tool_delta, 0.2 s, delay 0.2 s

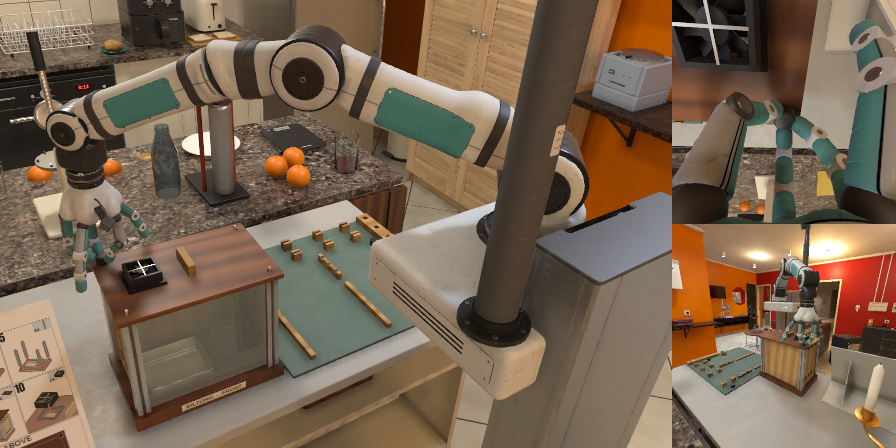R -398 654 916, 0 100 0, -94 0 34, 15, tips 0 -16 146, 89 -29 145, 9 13 146, -9 12 146, -89 -29 145. Base. Camera 935, 2 53 85, 100 -5 0

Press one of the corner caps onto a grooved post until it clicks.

R500499508500500500485t500528479i500500500m485477481r514479483l500500500 B500500500
